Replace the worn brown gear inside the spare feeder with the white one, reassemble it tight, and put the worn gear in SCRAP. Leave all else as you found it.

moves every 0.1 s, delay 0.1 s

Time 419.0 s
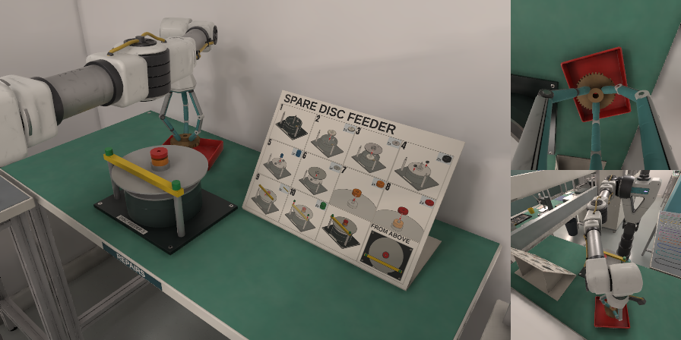C532 R450642530500600500586500551025t500481699i516510699m483510699e447565440

R498524499
R498521499
R498516499t500507498i491493497m509493497
R499510499t500502499i497498499m503498499
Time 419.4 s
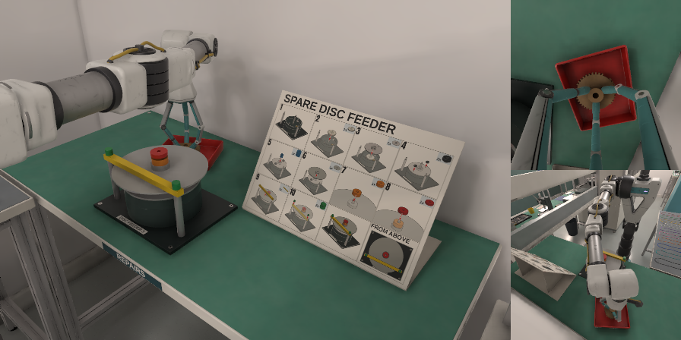C532 R450651530499600500586500551025t500481699i516510699m483510699e446569441

R498506498t500499500i500501500m499500500
R498502499t500499500i501501500m499501500
Rt500499500i502501500m499501500
Rt500498500i502501500m498501500
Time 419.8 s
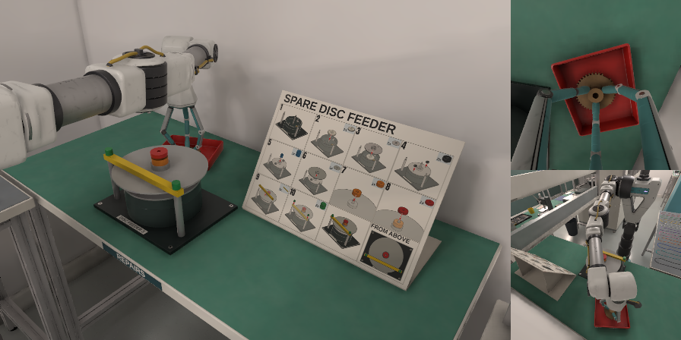C532 R450654530500600500586500551029t500479699i518511699m482511699e445570441

Rt500494500i506503500m495503500
Rt500494500i508504500m493504500
Ri508504500m493504500
R499497499t500498501i506503501m494503501
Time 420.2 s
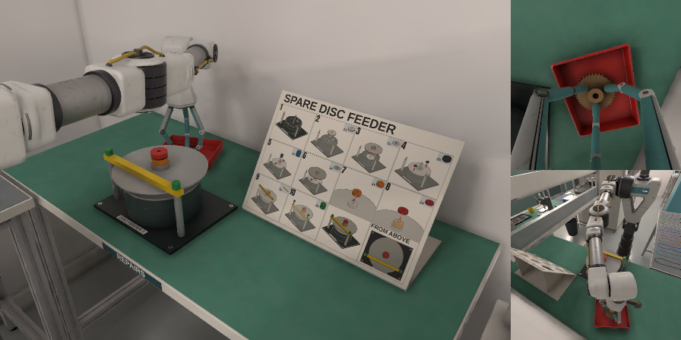C532 R450654530500600500586500551041t500473699i523514699m477514699e445570441

R499488499
R498477498t500495501i506503501m493504501
R497461494t500490500i507504500m493504500
R496450487t500488500i508504500m492504500
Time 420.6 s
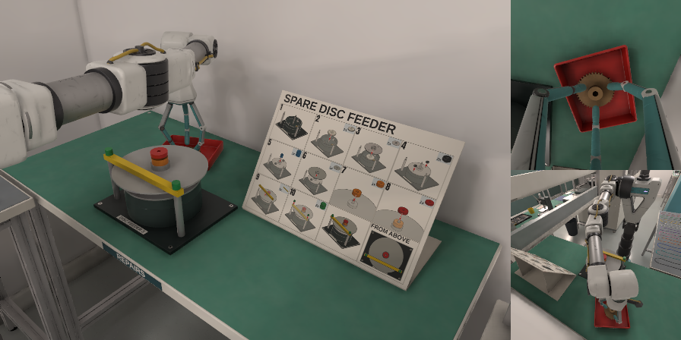C532 R450650530500600500586500551054t500469700i530517700m470517700e446569440

R495442480i505503500
R493441473m498501500
R492440469
R491440468
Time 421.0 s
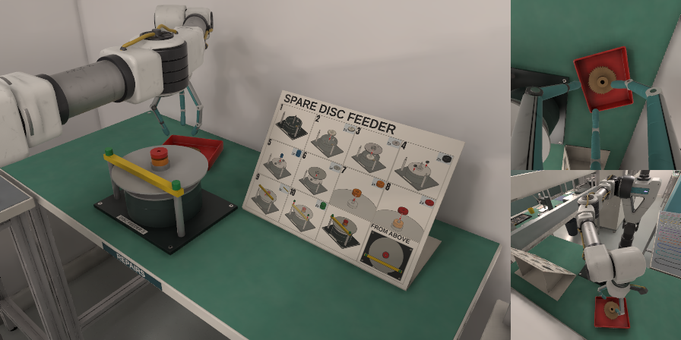C532 R448631524500600501586499551070t500459700i536521700m464520700e456560435

R492441468
R491445469
R491456468
R491468469
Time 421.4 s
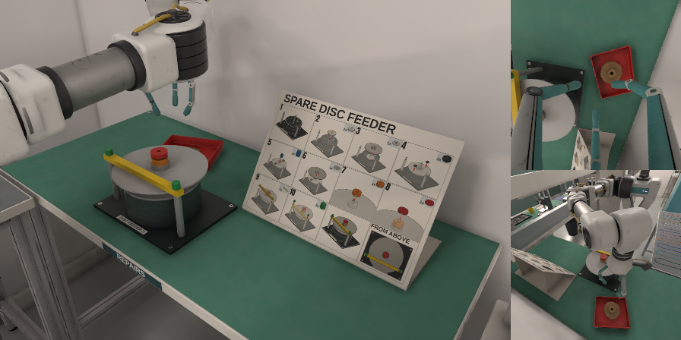C532 R446612513500600501586499551070t500459700i536521700m464520700e466551427

R492481472
R493490476
R495496485
hold
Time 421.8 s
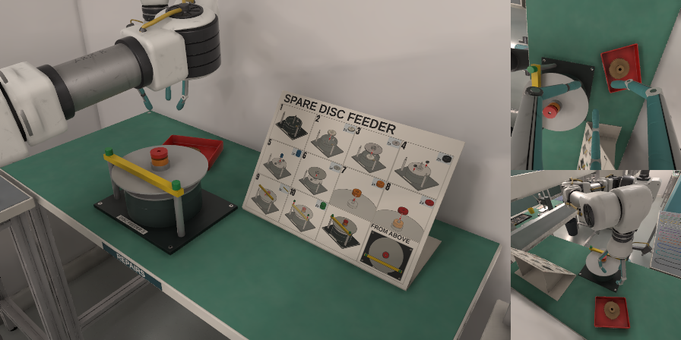C532 R444606504500600501586500551070t500459700i536521700m464520700e472547420

hold
hold
hold
hold
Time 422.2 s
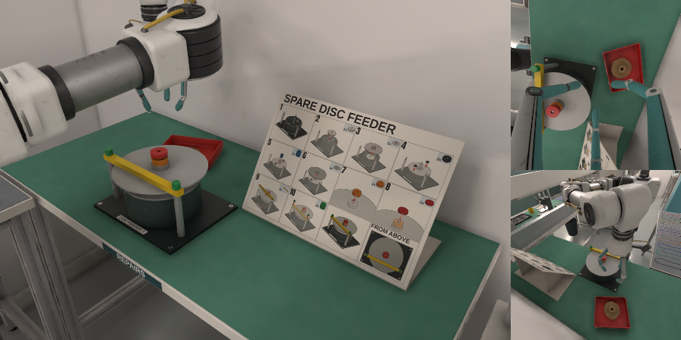C532 R443606503500600500586500551070t500459700i536521700m464520700e472547420

hold
hold
hold
hold
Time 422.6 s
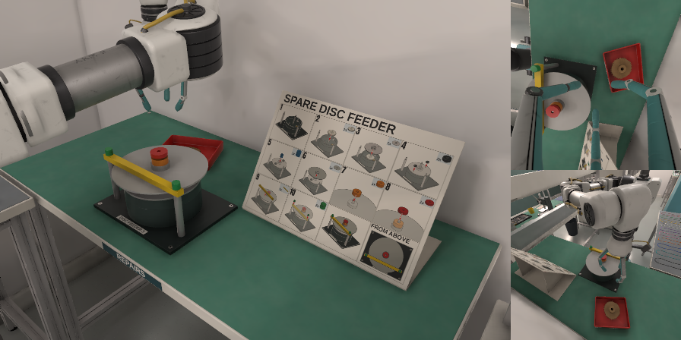C532 R443606503500600500586500551070t500459700i536521700m464520700e472547420

done
